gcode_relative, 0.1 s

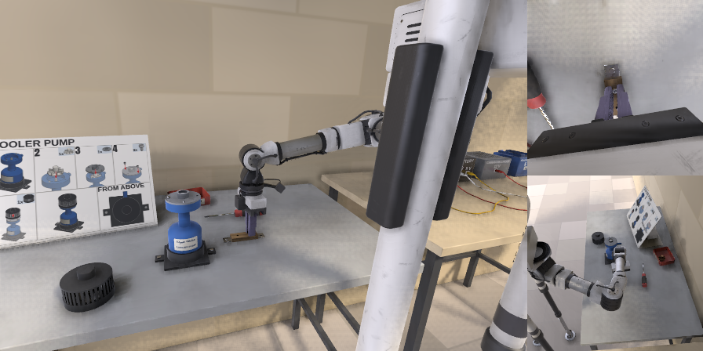R 625 153 24, 0 0 -100, -100 -5 0, 8. Base. Camera -93 407 441, 88 -36 -31, -36 -93 4

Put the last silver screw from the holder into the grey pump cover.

G91 G1 X0.0 Y0.0 Z5.0 A0.0 B0.0 C0.0 S5.2
